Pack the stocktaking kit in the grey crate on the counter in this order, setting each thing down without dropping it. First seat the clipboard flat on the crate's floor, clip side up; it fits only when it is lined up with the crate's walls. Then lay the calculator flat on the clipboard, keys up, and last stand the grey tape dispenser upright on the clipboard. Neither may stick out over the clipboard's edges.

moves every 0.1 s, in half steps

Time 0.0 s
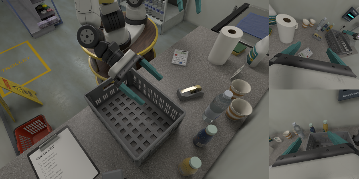C555 R510608322573547450442503419110e458518422 L570606444507556418409470472110e502516534

R499498503 L499498503
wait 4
Re508500498
hold
hold
R490500498502506499500
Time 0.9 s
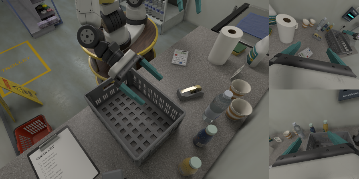C555 R510608322573547450442503419110e459518422 L570606444507556418409470472110e502516534

R483504498504510500500
R472508494507518501500
R461512491510528502500
R457512491513532502500
R454514490513534502500
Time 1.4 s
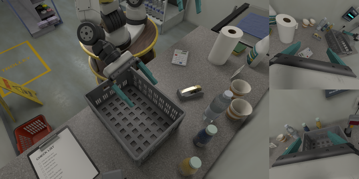C555 R502611319561552440427508432110e457517426 L570606444507556418409470472110e502516534

R452516489513536502500
R450516490514536502500 L498500501
R450514490514534502500
R450514490513534502500
R452514491513534502500e491500505
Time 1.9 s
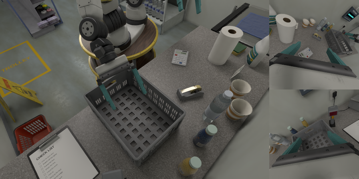C555 R489616316538561431409514462110e455517430 L570606443507556418409470472110e502516534

R453516493513536502500
R452516491513536504500
R449516493515534503500
R456512494512530501500
R458510493510528502500
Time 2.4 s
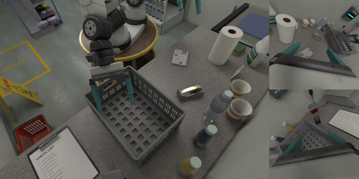C555 R476621314514570431401515495110e456517428 L570606443507556418409470472110e502516534

R459510494511528503500
R454510495513532502500
R452514494514534502500
R452514494513534500500e538504473
R450514495512534501500
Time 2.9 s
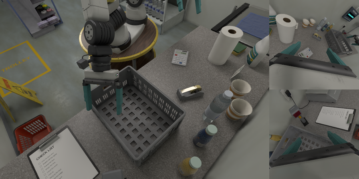C555 R464625312493579438404512526110e461518423 L570606443507556418409470472110e502516534

R450512495512538501500
R448514496511538499500
R450516495510536497500
R450516495509536495500
R451514496511536494500
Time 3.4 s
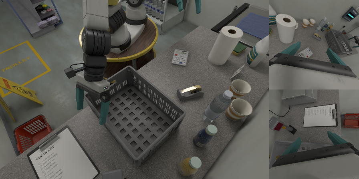C555 R450629310476585453420510559110e471521414 L570606443507556418409470472110e502516534

R453514495510534493500
R453516495507534492500
R453516495505536493500
R454514495504536491500
R454514495505534488500
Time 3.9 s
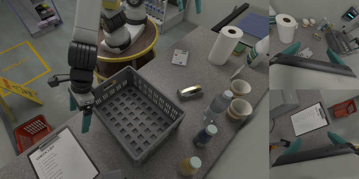C555 R438634308469590469445510583110e475527402 L570606443507556418409470472110e502516534

R453514497505534488500
R455514496502534487500
R457514495501534488500
R457514495500534487500
R457514495500534487500
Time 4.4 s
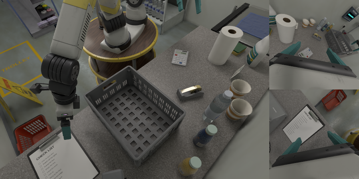C555 R425638306472594481477512596110e472533391 L570606443507556418409470472110e502516534

R456512494500534487500
R458512493500534487500
R457514495500534487500e484532461
R457514495500534487500
R459514494500534487500
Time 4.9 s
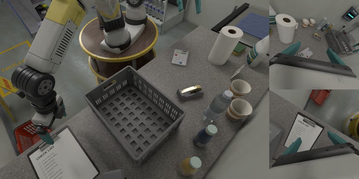C555 R414643304480597490511513599110e467542381 L570606443507556418409470472110e502516534

R459514494500534487500
R458514493500534487500
R458512493500534487500
R459512494500534487500
R459514494500534487500
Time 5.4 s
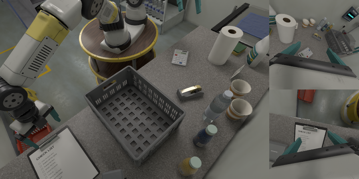C555 R402647301491599495545508589110e457552372 L570606443507556418409470472110e502516534

R461518494500534487500
R463526494500534487500
R472536494498532488500
R484546495499526489500
R492546497499518494500
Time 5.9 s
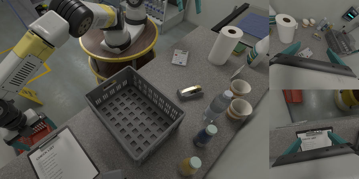C555 R394656299501600497570501571110e447563366 L570606443507556418409470472110e502516534

R497536499498512496500
R501520502498506496500
hold
R497498504500500500500
hold
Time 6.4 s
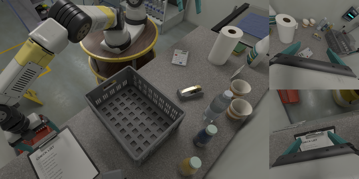C555 R394662298503600496574500567110e445566365 L570606443507556418409470472110e502516534

R499498503
hold
hold
R500496504
hold
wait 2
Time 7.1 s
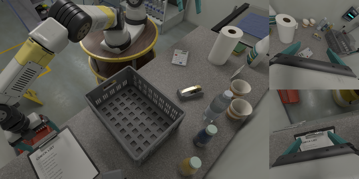C555 R394661299503600496574500567110e445565365 L570606443507556418409470472110e502516534

R501506502
R502514499
R502522499
R500524500
R500518500
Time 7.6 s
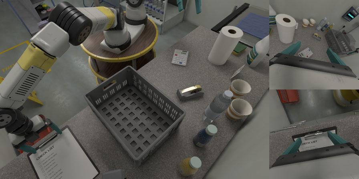C555 R394667298503600496574500567110e445568364 L570606443507556418409470472110e502516534

R501512502500500500460
R501506502500500500460
R499502503500500500460
Re507504496
R499498503498500501460
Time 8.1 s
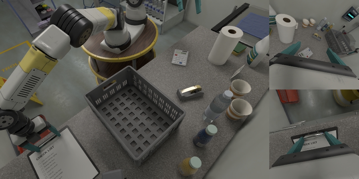C555 R394668298503600497574500567088e445569363 L570606443507556418409470472110e502516534

R501498502498500501490
R501498502500500500490
R499498503500500500490
R499498503
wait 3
R499486503
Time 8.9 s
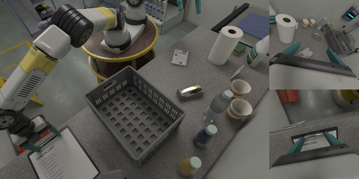C555 R395668298503600497574500567088e446569363 L570606443507556418409470472110e502516534

R502468508
R506442520497500499500
R508420532
R510404540
R515400542
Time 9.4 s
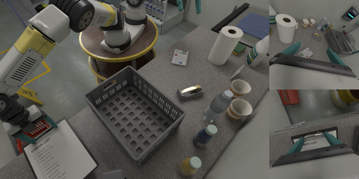C555 R396652304503600496574501567088e449556370 L570606443507556418409470471110e502516534

R521400545
R532406549e531436551
R550420553
R567436555
R581454557
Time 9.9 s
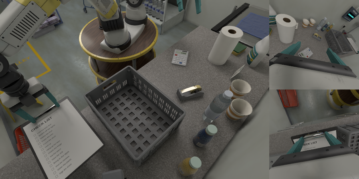C555 R408629317503600496574501567088e459537386 L570606443507556418409470471110e502516534

R591472554501502497500
R597488551
R597494548499502498500
R599496548
R600496549
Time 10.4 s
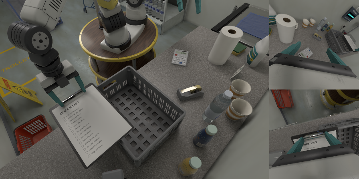C555 R435626331502600496576501566088e464523408 L570606443507556418409470471110e502516534

R599498548
R599498548
R596496547499502498500
R592496547
R579496540
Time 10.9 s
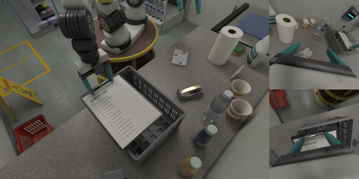C555 R462626343502600496576501565088e458518425 L570606443507556418409470472110e502516534

R561498531
R537506519
R519512510
hold
hold
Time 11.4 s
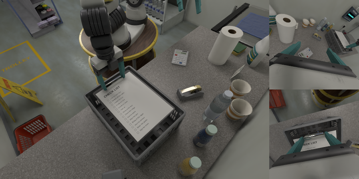C555 R471628348503600496576501565088e457517427 L570606443507556418409470472110e502516534

R498498501498500496500
R498498501
hold
R499500503
R499512503
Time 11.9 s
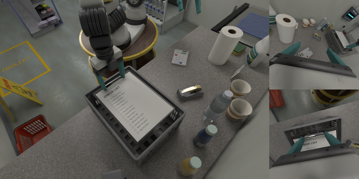C555 R471628348504600496576500565088e457517427 L570606443507556418409470472110e502516534

R498528501
R498556501
R499580503
R499592503
R498594501
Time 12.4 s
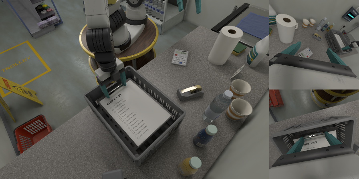C555 R471646348504600496576500565088e467520417 L570606443507556418409470472110e502516534

R498584501498502501500
R499568503
R499546503
R499530503
R499520503
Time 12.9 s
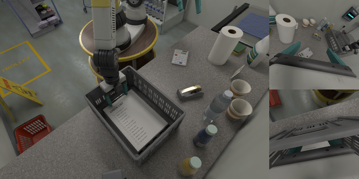C555 R471664348503600496577501564088e475526404 L570606443507556418409470472110e502516534

R498516501499500498514
hold
hold
hold
hold
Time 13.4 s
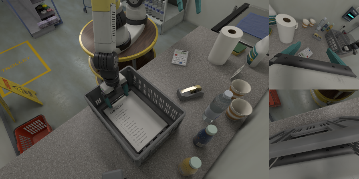C555 R471666348503600496577500564102e475527402 L570606443507556418409470472110e502516534

hold
R499498503
hold
hold
R499484503
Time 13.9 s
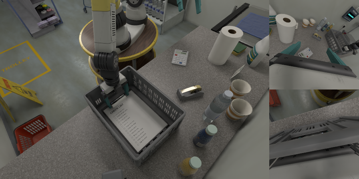C555 R471665348503600496577500564102e475527402 L570606443507556418409470472110e502516534

R498464501
R498436501
R501414502
R503400505501500502500
R507394510503502501508
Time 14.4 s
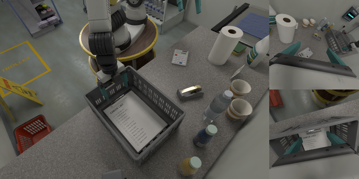C555 R472644348503600496577500564102e467520417 L570606444507556418409470472110e502516534

R521396518504508503500
R535406529506514503500
R554424544509518504500
R572444555512524505500
R582466563512528505500
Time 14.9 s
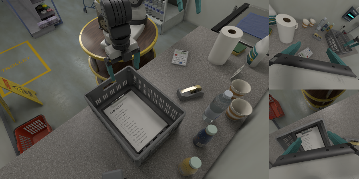C555 R486623359499600502587500550110e455517430 L570606444507556418409470472110e502516534

R584482567513528504500
R586496570513528504500
R588504569513530504500
R587510567515530503500
R587514567514528502500
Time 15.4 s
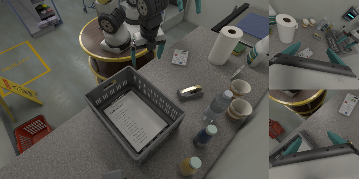C555 R511623377497599516597499524110e461517428 L570606444507556418409470471110e502516534

R587520567514526502500
R586526566513526500500
R585530564513526500500
R582534563512526498500
R582540563511524499500
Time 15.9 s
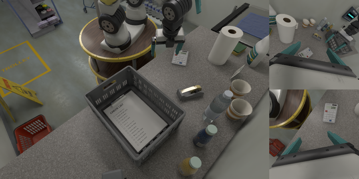C555 R535632395501596528600499499110e475518424 L570606444507556418409470471110e502516534

R582542561511524499500
R582542561512524496500e567514494
R580544558512524496500
R575548558512524496500
R567554555510522497500
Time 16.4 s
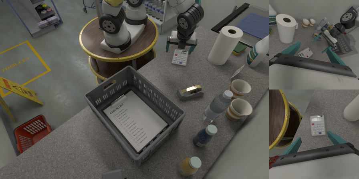C555 R557645412509593537597500477110e493523422 L570606444507556418409470471110e502516534

R546556546508518498500
R529552534507516496500
R514538522504510495500
R505524513502506499500
hold
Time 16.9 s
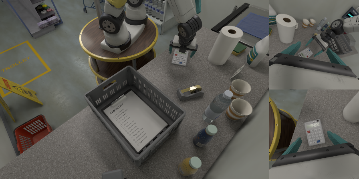C555 R563656419513591540594501466110e503527420 L570606444507556418409470472110e502516534

R498502501
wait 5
R497498499
hold
hold
hold
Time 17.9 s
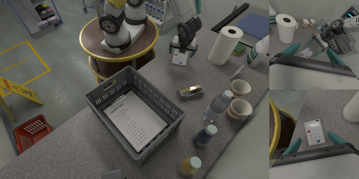C555 R563656419514591540594501466110e504527420 L570606444507556418409470472110e502516534

R503508505
R506516511501500497500
R508528516
R507538519
R507538517
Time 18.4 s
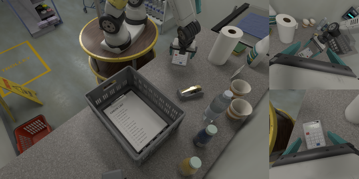C555 R565662422514590540594500467110e508530419 L570606444507556418409470472110e502516534

R503530514
R502520512
R502512508500498500460
R500506504500500500460
R499502503499500498460
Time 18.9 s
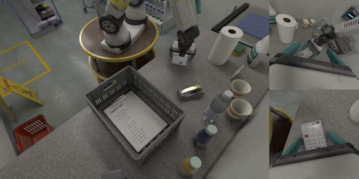C555 R566668424514590540594500467110e512533418 L570606444507556418409470472110e502516534

R498500501
R498500501500500500460
R498500501500500500460
R498500501500500500490
R498500501500500500490
R498500501500500500490
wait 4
R498486501
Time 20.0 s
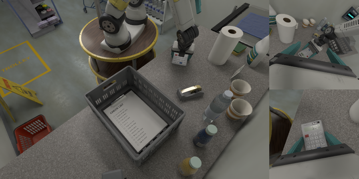C555 R566668425515590540594499467087e512532417 L570606444507556417409470472110e502516534

R498470501
R498444501
R497420499
R492406493500504500500
R485406483500512500500
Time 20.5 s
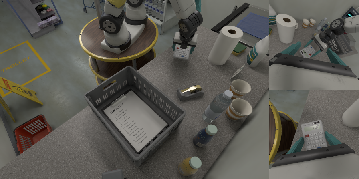C555 R565651424515591539594499465087e501525423 L570606444507556417409470472110e502516534

R475426470501520502500
R467450459501528502500
R461466451502534499500
R457472448500536500500
R457474448500538500500
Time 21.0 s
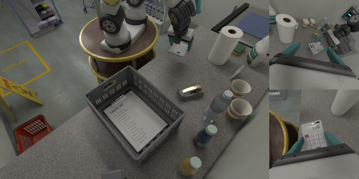C555 R556637412525590534581500441087e482519425 L570606444507556417409470472110e502516534

R456474446500536500500
R454474447500536500500
R456474446500536500500
R456476446500536500500
R456476446498538501500
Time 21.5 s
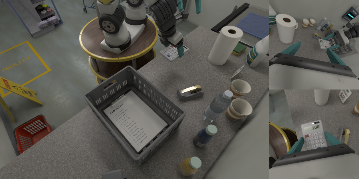C555 R544631397536590524555500416087e466517427 L570606444507556417409470472110e502516534

R456478446498538501500
R456480446500536500500
R456482446500536500500
R456484446500536500500
R453486445500536500500
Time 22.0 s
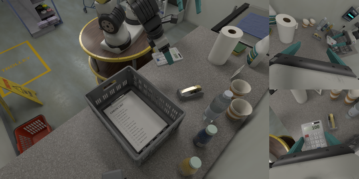C555 R532626381542590509522500402087e455517431 L570606444507556418409470472110e502516534

R453486445500536500500
R453488445498536501500
R454490447498538501500
R454492447500538500500
R453494445500536500500
